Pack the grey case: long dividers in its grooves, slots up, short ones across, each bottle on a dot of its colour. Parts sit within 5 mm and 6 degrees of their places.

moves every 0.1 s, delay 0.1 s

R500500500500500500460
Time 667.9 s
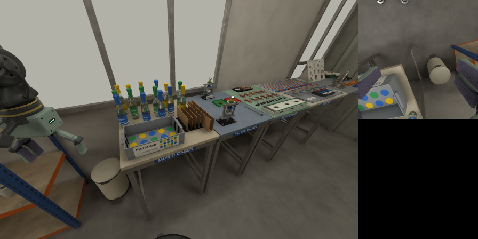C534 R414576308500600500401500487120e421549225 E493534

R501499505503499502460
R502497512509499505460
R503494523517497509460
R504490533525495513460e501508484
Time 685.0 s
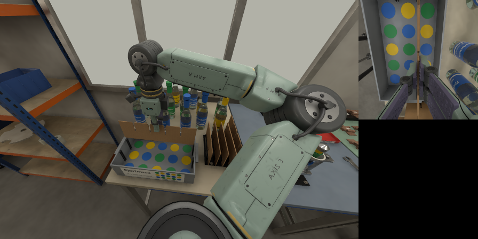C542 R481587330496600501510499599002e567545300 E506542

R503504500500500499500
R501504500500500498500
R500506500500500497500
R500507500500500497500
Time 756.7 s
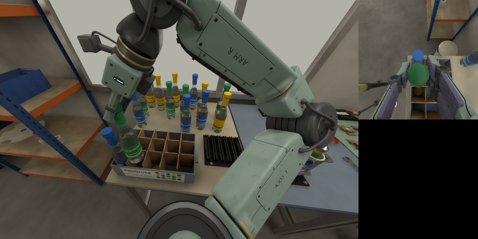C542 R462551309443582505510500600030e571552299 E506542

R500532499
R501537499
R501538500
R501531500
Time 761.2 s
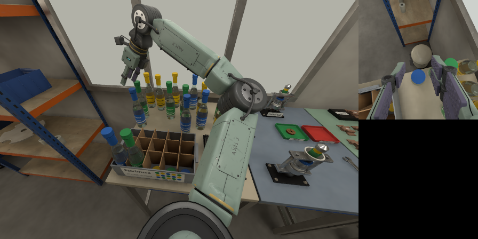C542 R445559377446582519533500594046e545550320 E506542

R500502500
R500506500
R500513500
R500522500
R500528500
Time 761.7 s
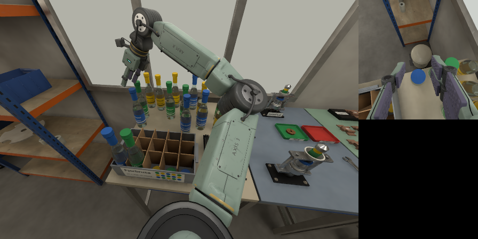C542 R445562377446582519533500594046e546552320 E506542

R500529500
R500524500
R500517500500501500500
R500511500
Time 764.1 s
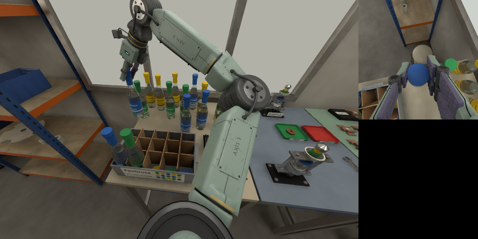C542 R447552374445582518532500595030e545548319 E506542

R515479455500493500500
R517487450500493500500
R518494448499494500500
R518497447499494500500
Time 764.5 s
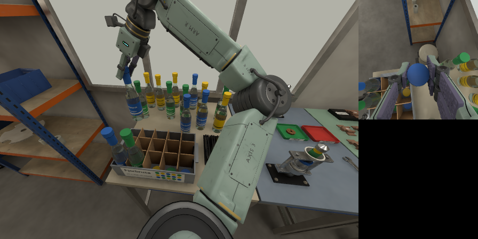C542 R453545355444582514523499597030e552545313 E506542

R517499447500494500500
R517501448500493500500
R516504453500494500500
R514506460499495500500
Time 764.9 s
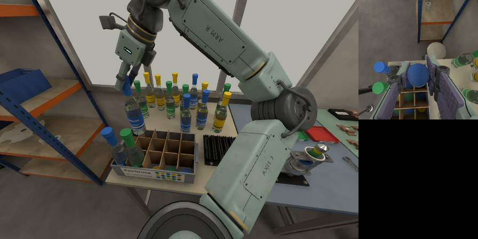C542 R460545334443582509515499599030e563548306 E506542

R509506472499496500500
R505505484
R502503494
hold
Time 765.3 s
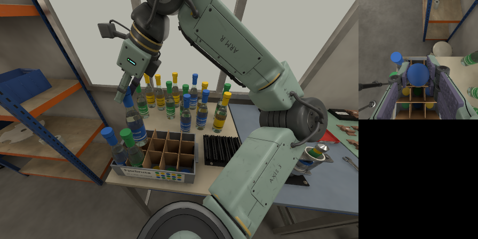C542 R463547324442582506510500599030e568551302 E506542

hold
R501502500500500499500
R501507500
R500512500
R500517500
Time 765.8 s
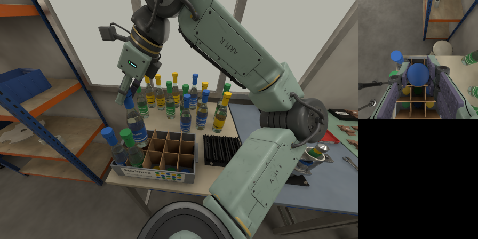C542 R463549324443582506510500599030e569552302 E506542

R501525499
R501532499e508522501
R501537500
R500536500
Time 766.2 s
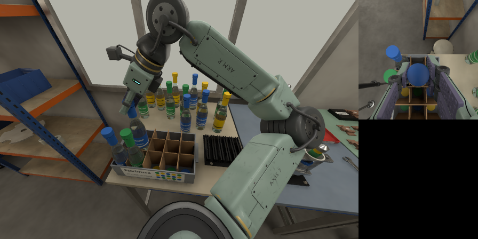C542 R463559324443582506510500599030e572559302 E506542

R501531499
R501522499
R501514500
R500510500
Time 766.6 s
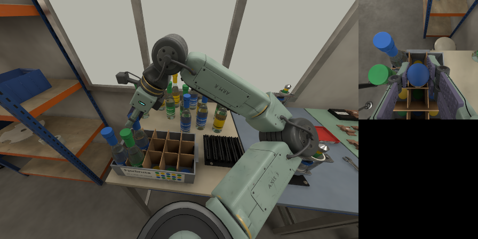C542 R463572324443582506510500599030e575567302 E506542

hold
R501501500
hold
hold
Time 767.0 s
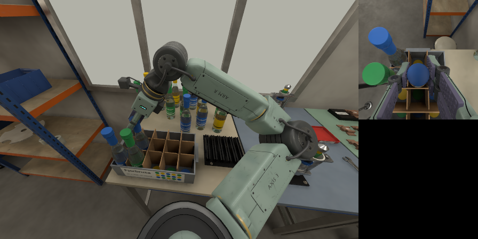C542 R463575324443582506510500599030e575569301 E506542

R500499500500500500500
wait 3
R500500500500500500516
hold
hold
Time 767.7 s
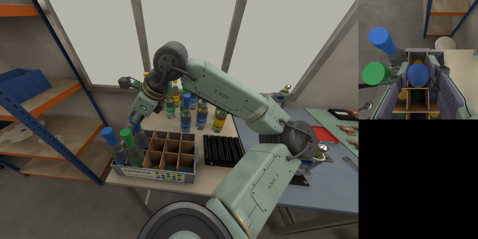C542 R463575324443582506510500599030e575569301 E506542

hold
hold
hold
R500498500
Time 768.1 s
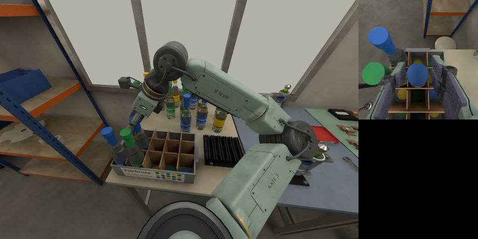C542 R463575324443582506510500599046e575569301 E506542

R500494500
R500485500500500499500
R500473500
R500467503
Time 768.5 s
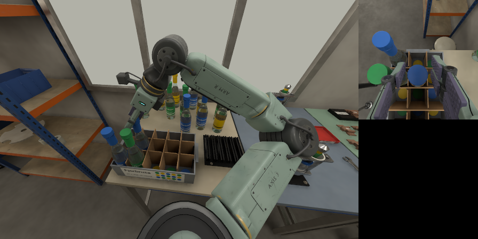C542 R463570324443582506510500599046e574567302 E506542

R500471511500503500500
R501479523500507500500
R503490537500511500500
R504497548500514500500
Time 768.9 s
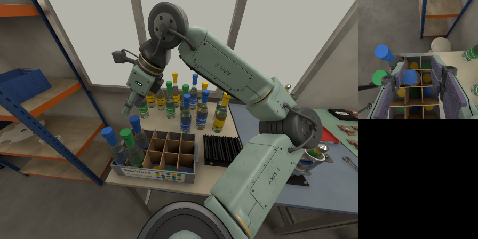C542 R464560331444582509517500599046e571559303 E506542

R504500553501515500500
R504500554501516500500
R504500555501516500500
R504501555501516500500
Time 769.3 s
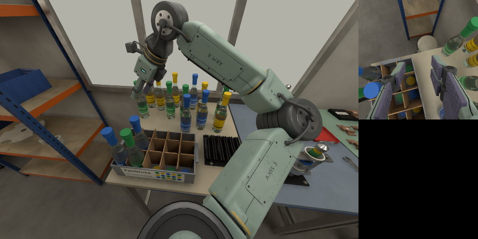C542 R465559352447582521537500593046e568554304 E506542

R504501555501516500500
R504500556501517501500
R505500556501517501500
R505500555501516500500
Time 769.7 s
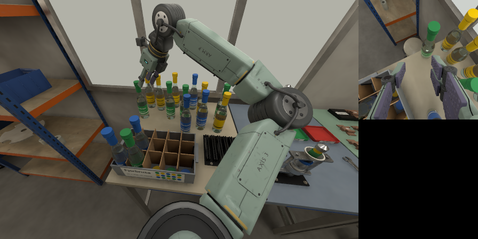C542 R467559375453582532557500582046e562550308 E506542

R504500555501516500500e476502521
R504500555501517500500e473505523
R504502555501517500500e471501521
R504501553501516500500
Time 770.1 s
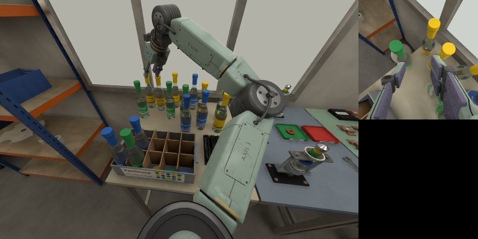C542 R468559397461582542574501567046e552549315 E506542

R504500549501515500500
R503500541501513500500
R502501530501509500500
R501500517501505500500
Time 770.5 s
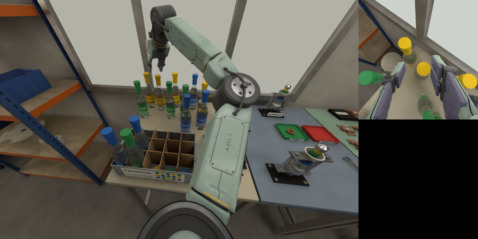C542 R470559416470582548585501552046e540547321 E506542

R501500508
hold
hold
hold
R500505500
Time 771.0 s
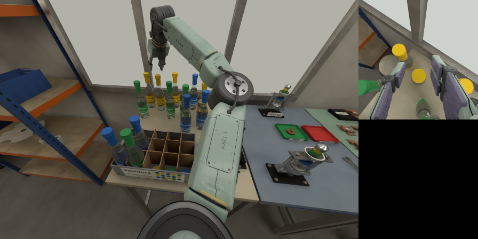C542 R470559419471582550587500550046e536547323 E506542

R500511500
R500521501500501500500
R501528501
R501530501
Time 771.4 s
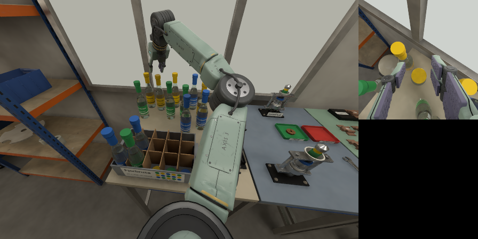C542 R470564419472582550587500549046e538549323 E506542

R501525500
R500519500
R500514500
R500507500
